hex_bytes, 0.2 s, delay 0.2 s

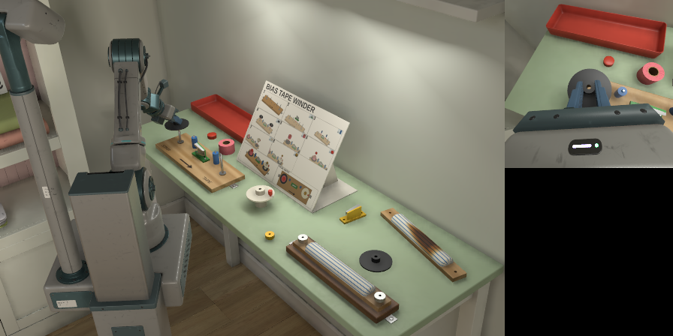R -348 1028 2021, 38 72 59, 84 -1 -54, 22. Base. Camera 1141, -3 53 85, 100 6 0

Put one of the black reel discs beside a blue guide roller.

7C680482F80E81780AE2D800800800
